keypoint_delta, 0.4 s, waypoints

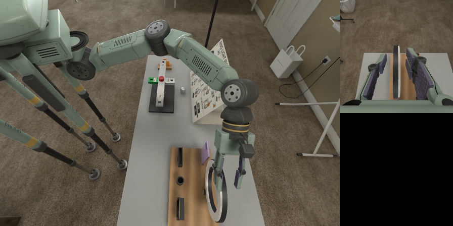R 170 456 70, -3 71 -71, -100 0 4, 43. Base. Camera 1475, 1 84 54, 100 -2 0

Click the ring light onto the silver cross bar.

R500552502499501499499501499 B500500500
